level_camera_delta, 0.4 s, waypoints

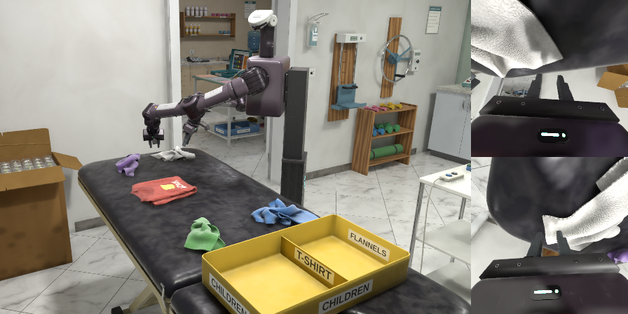R -275 677 2330, -36 93 10, -27 0 -96, 28. L -442 677 2278, -9 80 60, -99 0 -15, 31. Base. Camera 1576, 0 31 95, 100 -2 0

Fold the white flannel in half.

R498540494499501497500 L494540497500500499500 B500500500
